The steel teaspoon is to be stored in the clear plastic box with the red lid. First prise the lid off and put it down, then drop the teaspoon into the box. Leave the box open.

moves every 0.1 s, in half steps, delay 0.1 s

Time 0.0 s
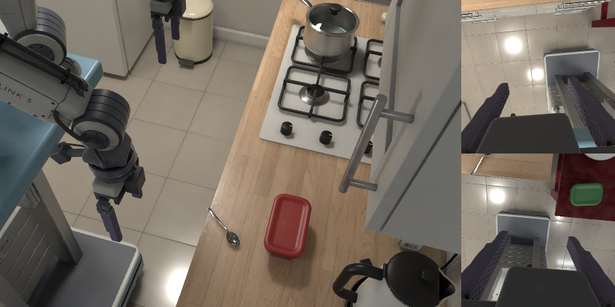C552 R462676354500600500476500403080e399575357 L470673465500600500476500403080e408573449

hold
R500504500 L500504500
R500512500e500512500 L500512500e500512500
R500526500e500526500 L500526500e500526500
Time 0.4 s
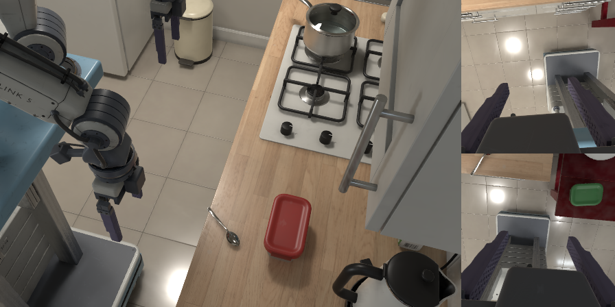C552 R462676354500600500476500403080e399575357 L470673465500600500476500403080e408574449

R500540500e500542500 L500540500e498542500
R500552500e502550500 L500552500e502550500
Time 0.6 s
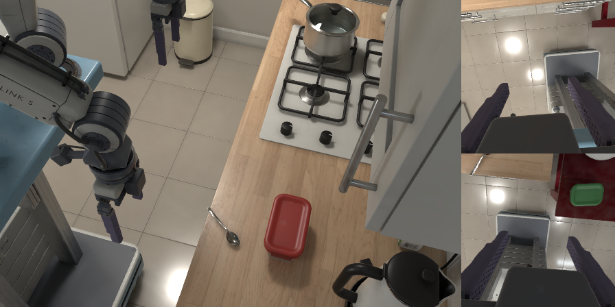C552 R462678354500600500476500403080e399577357 L470675465500600500476500403080e408575449

R500562500e504554499 L500562500e506552501
R500564500e506554499 L500564500e506554501
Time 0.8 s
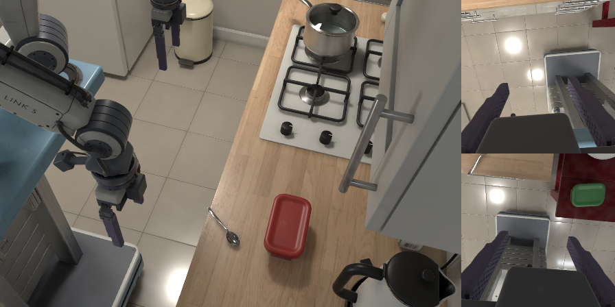C552 R463682354500600500476500403080e399581357 L470679465500600500476500403080e408579449

R500560500e502554500 L500560500e504554501
R500554500e500554500 L498554500e500554500
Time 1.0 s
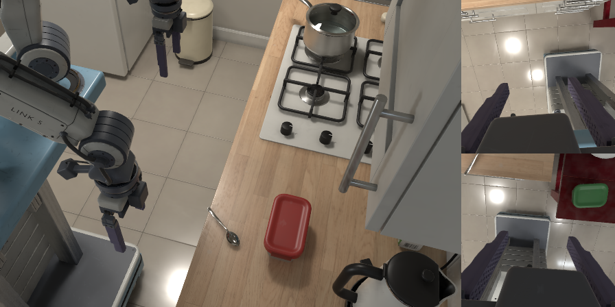C552 R463688354500600500476500403080e400585357 L470685465500600500476500403080e409583449

R500552500e498554500 L500552500e498554500
R500552500e498554500 L500552500e498554500
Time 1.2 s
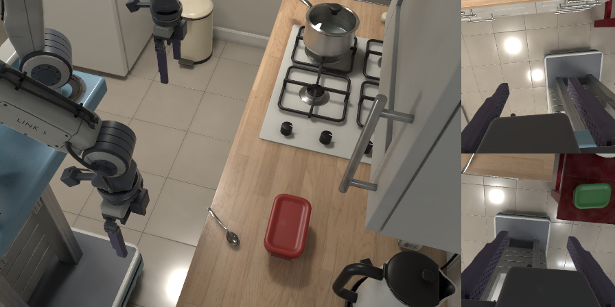C552 R463692354500600500476500403080e400590357 L470690465500600500476500403080e409588450

R500552500e498554500 L500554500e500554500
R500552500e500554500 L500552500e500554500
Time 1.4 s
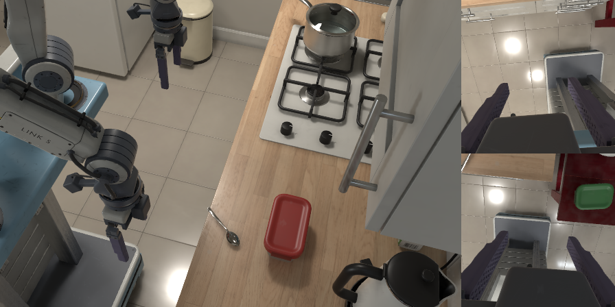C552 R463697354500600500476500403080e400595357 L470694465500600500476500403080e409593449

R500552500e500554500 L500552500e500554500
R500554500e500554500 L500552500e500554500
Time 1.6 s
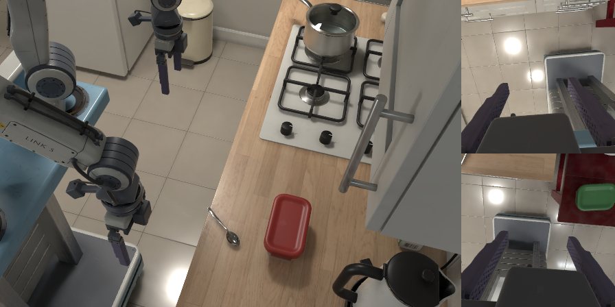C552 R463701354500600500476500403080e400599357 L470699465500600500476500403080e409597449

R500554500e500554500 L500552500e500554500
R498552500e500554500 L500552500e500554500
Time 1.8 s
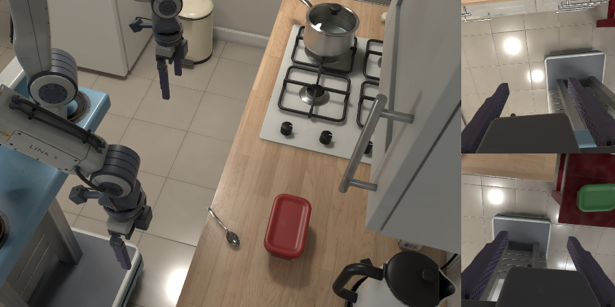C552 R463706354500600500476500403080e400604357 L470703465500600500476500403080e409602449

R498552500e498552500 L500552500e498554500
R500548500e496552499 L500548500e496554499
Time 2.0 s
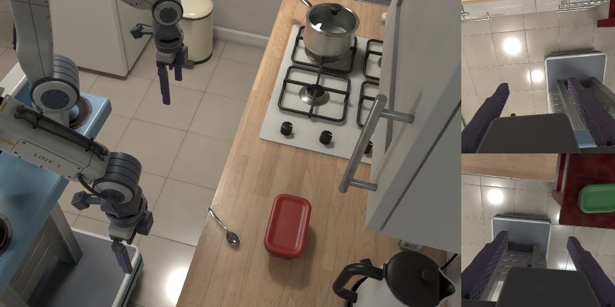C552 R463712354500600500476500403080e400611357 L470709465500600500476500403080e409609449

R500540500e494552501 L498540500e492552498
R500526500e494538501 L500528500e492538498
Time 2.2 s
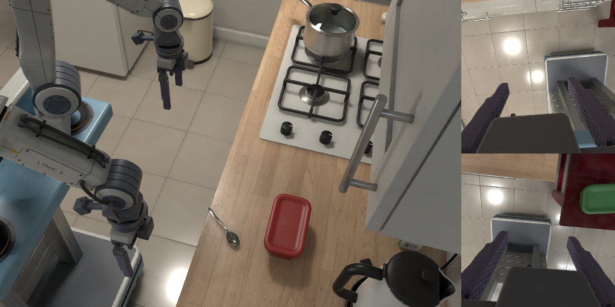C552 R462715354500600500476500403080e400613357 L470712465500600500476500403080e409611449

L500514500
hold
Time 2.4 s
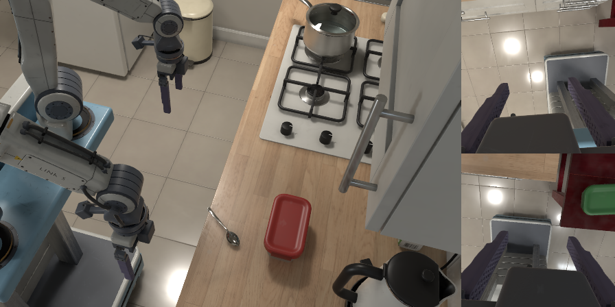C552 R462718354500600500476500403080e399617357 L470715465500600500476500403080e408615449

hold
R508502502500504500460 L509504496496500499464
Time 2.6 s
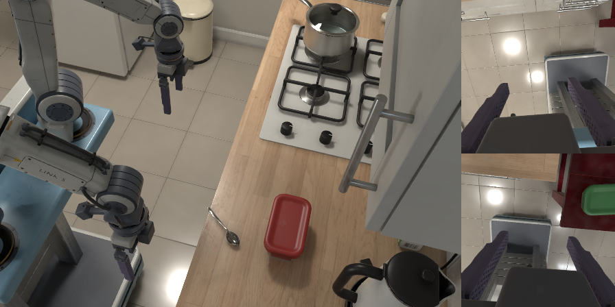C552 R462718354500600500476500403080e399618357 L470716465500600500476500403080e408616449

R518504504500510500460 L522508490490498500500
R537506508500520498460 L545516480480496500500
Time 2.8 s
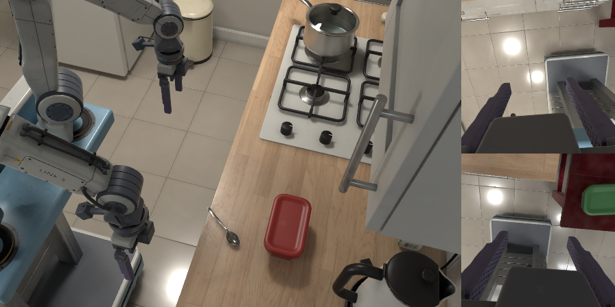C552 R463718354500600500475500403065e400618357 L470716465500600499476499403046e409616450

R553506511503532496470 L567524473469494502500
R567508513503540496500 L585530464459492500500
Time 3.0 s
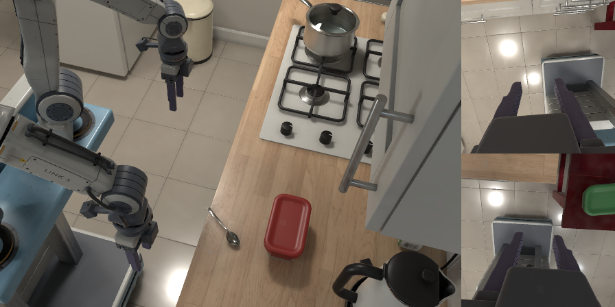C552 R465718354500600500471500404040e401618357 L473717464500600495477495403044e412616450

R575508513503544496500 L596532460455492501500
R579510514503546496500 L600532457453490499500
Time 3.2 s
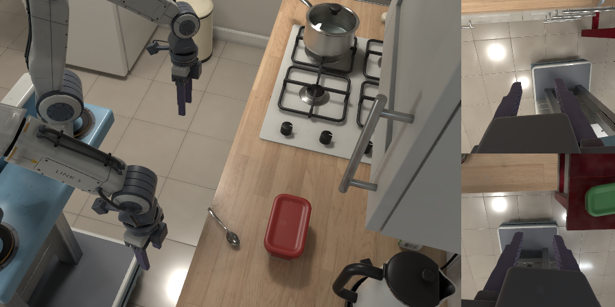C552 R470719356501600501461501408040e405619357 L480719461499599484479484404044e420618453

R581510514503548495500 L602532457451490498500
R581510514503548495500 L604530458451490498500
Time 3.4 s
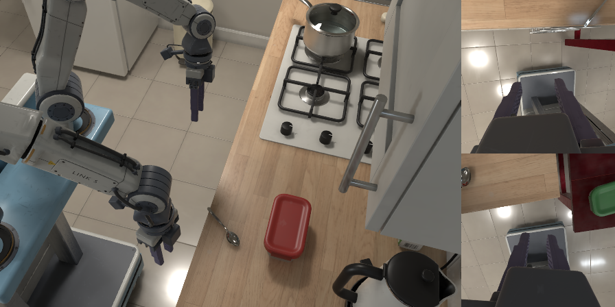C552 R477720357502600501449502414020e411621358 L488722457500596471481471406044e430621457

R581508514501548494500 L604530458451490498500
R581508514501548494500 L604530458451492498500
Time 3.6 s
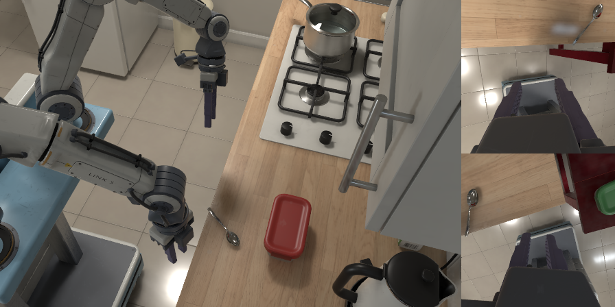C552 R484721358504600502437504422020e416624358 L497724454501591458484458410044e439625461

R581508514501548494500 L602528459451490498500
R581508514503548495500 L602528459451490500500
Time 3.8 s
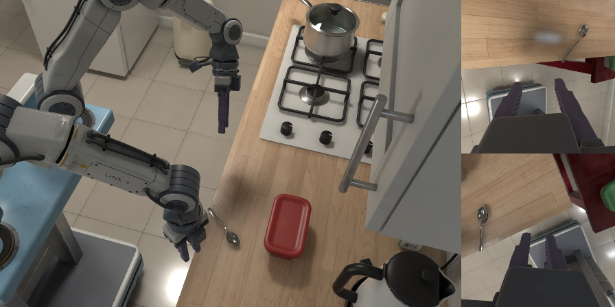C552 R492721359506600501424505435020e423627359 L508728449502582443487443419044e452634466

R581510514503548496500 L604526460451490500500
R581510514503548496500 L604526460451490500500
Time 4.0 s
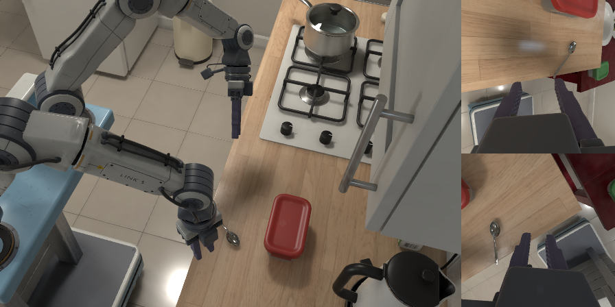C552 R498722360507600501418506443020e426629359 L514729447504575434489435425044e456638468

R581510514503548495500 L604526460451490498500
R581508514503548495500 L604526462451490498500
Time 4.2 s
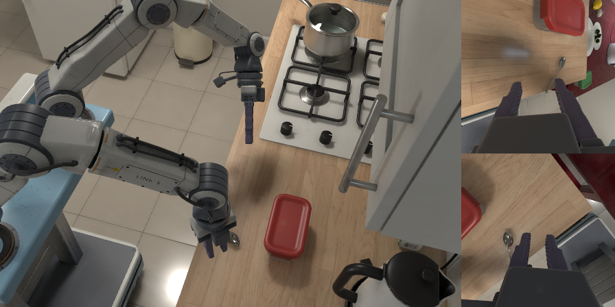C552 R505723362508600501411507456020e431633359 L523732443505565424491425435044e464647471

R581508514503548495500 L604524462451490498500
R581508514503546495500 L604526462453490501500
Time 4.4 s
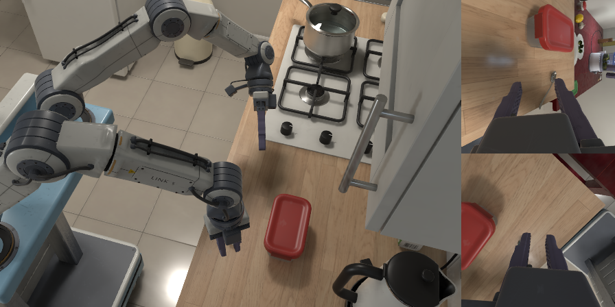C552 R511724363509600500405509469020e436637360 L532734440507554416492416446044e471657473

R579510514503546495500 L598526461453490501500
R579510514501546494500 L583528453459492500500
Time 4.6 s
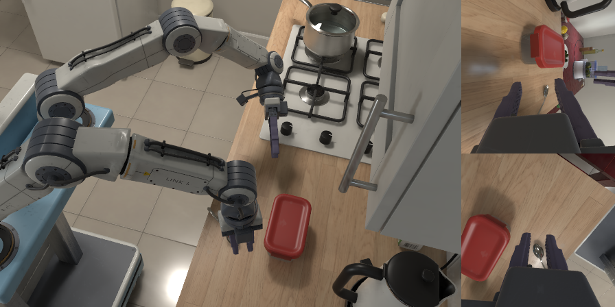C552 R520724364511599500402511486020e443644361 L543736436510539408494408460044e479677474

R577514513501546496500 L564528446465492499500
R573518511501544496500 L536530434476494499500
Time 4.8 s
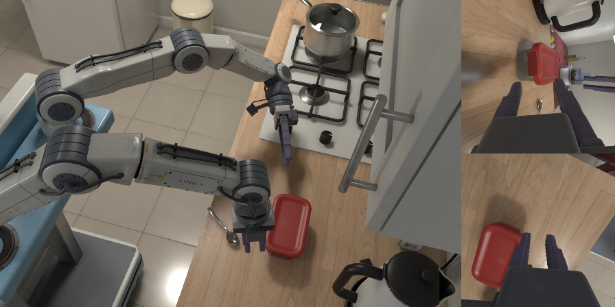C552 R525725365512599499401512496020e446647362 L549738434512530405495405469044e480683474

R565528509503540496500 L512530431
R549542508503530496500 L498526438
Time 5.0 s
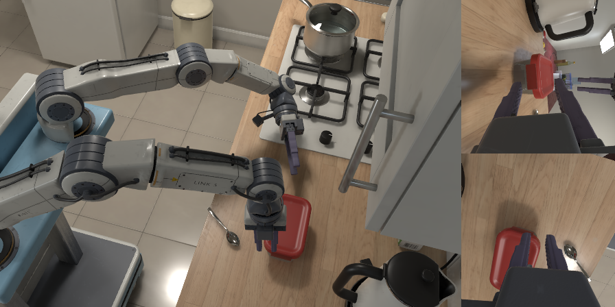C552 R531726366512599497401512509020e451654363 L553741428513522403495403477044e482692472

R533554507501520496500 L493520456
R518554504
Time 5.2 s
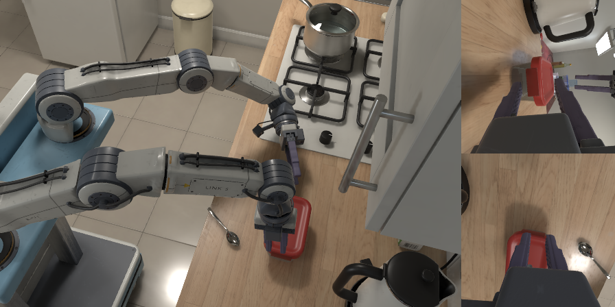C552 R536729367513599497403513520020e455662364 L553743423514520403495402479044e483692469

R508544502500504498500 L498504489
hold
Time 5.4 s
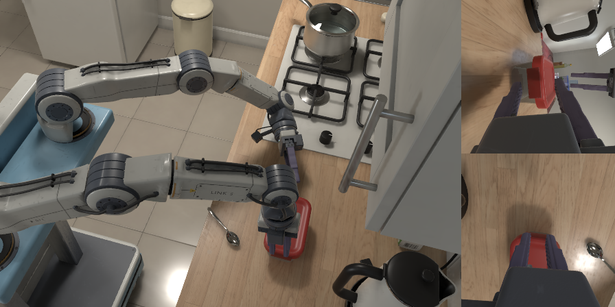C552 R538735367513599496404514524020e457666364 L552745420514520403495402479044e483692467

R500510500 L498500498
R500502500
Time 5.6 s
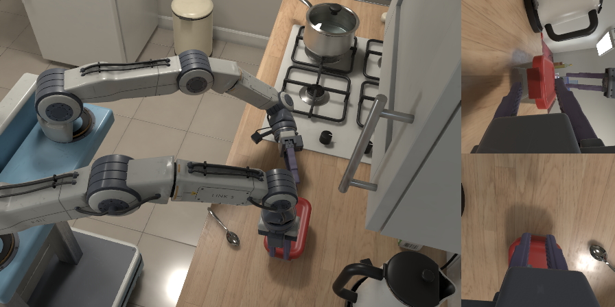C552 R538737367513599497404514524020e457667364 L552745419514520403495402479044e483692467

hold
hold
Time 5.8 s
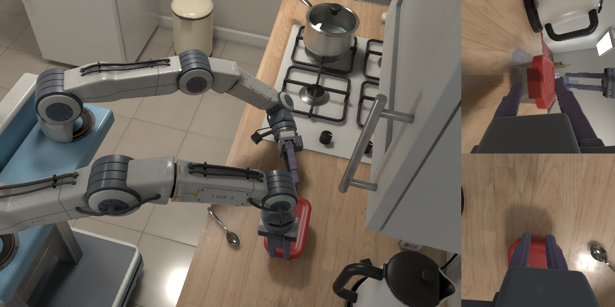C552 R538738367513599497404514524020e457667364 L552745419514520403495402479044e483692467

R502508500 L501502496
R504520501498500498500 L500504488498500500500
R507540504499498496500 L501508476
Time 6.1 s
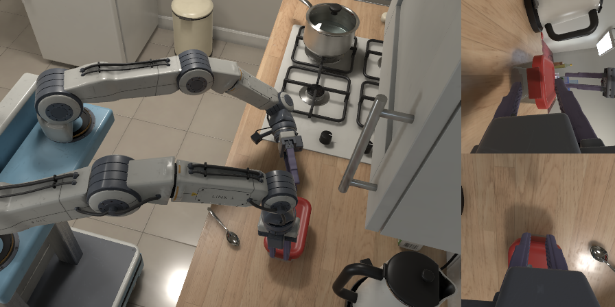C552 R539738367514599497404514524020e457667364 L552745419514520403495402479044e483692467

R509552506499498496500 L498510469498498500500
R509552508499498496500 L497506467
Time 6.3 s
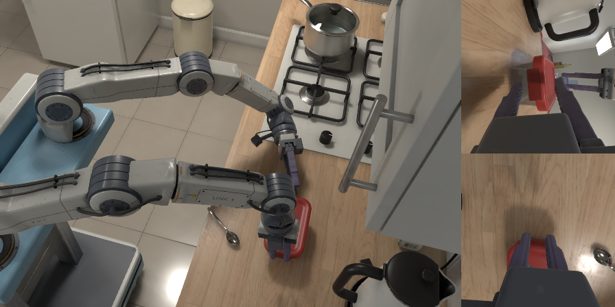C552 R539742368515599496404515524020e457667364 L552746417514519403495402480044e484692466

R506544509 L496500471
R504528509 L495490476
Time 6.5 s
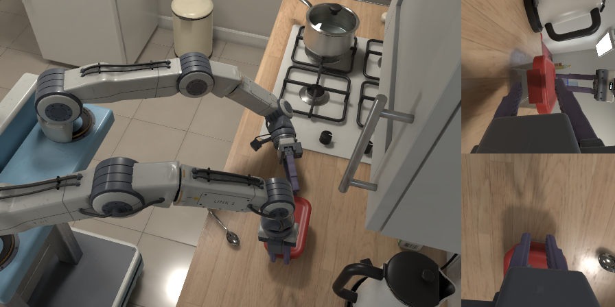C552 R540746368516599496404516523020e458669365 L552746414515519403495402480044e484691465

R503518507 L495486483
L497488483
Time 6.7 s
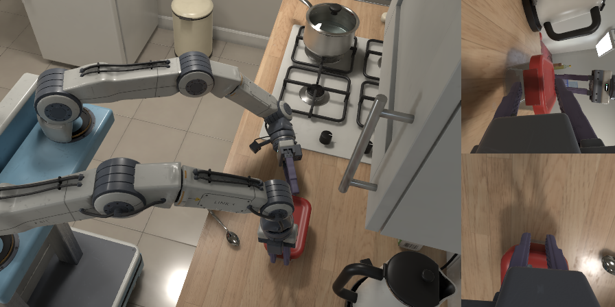C552 R540749369516599496404517523020e458670365 L551746412515519403495402480044e484690463

L496492481502500500500
L495496476
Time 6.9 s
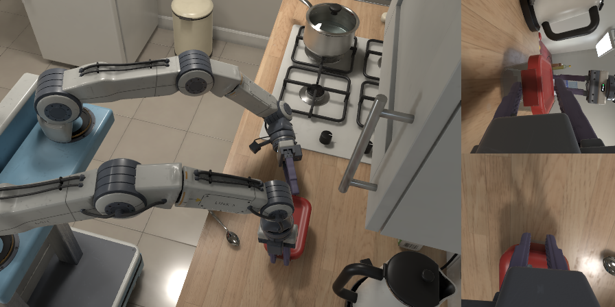C552 R540749369516599496404517523020e459671365 L551744411515519403495402480044e484688463

L493498476506500499500
L493498476511502498500
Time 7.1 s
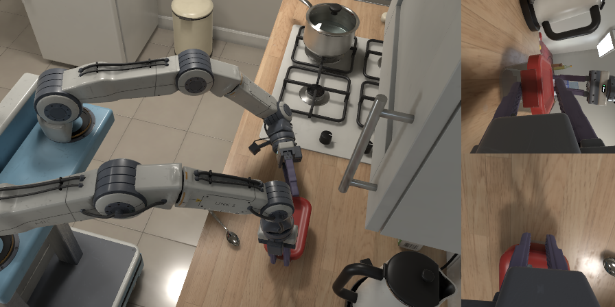C552 R540749369516599496404517523020e459671365 L551744409516520403495402479045e484687462

L494498478519502496500
L496500481522502494500
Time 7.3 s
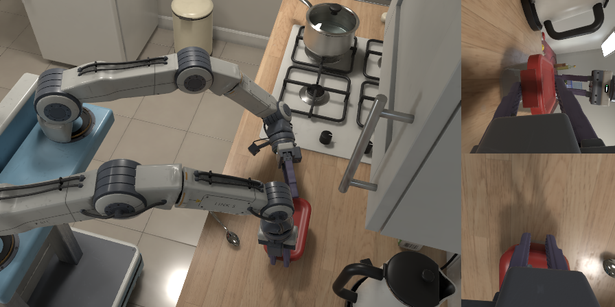C552 R540749368516599495404517523020e459671365 L551744408516524404494403475045e484684461

L495500485519502496500
L499504496509502498500
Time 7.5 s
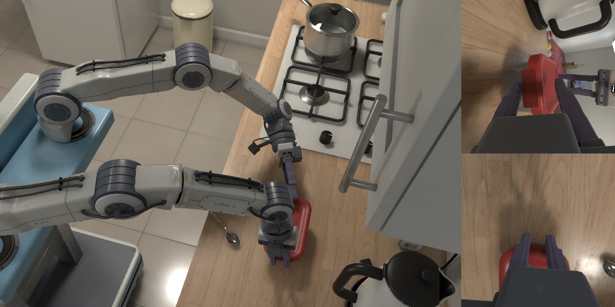C552 R540749368516599495404517523020e459671365 L551744408517530406492406468045e483680460

L501508506498502502500
L503510515491502502500
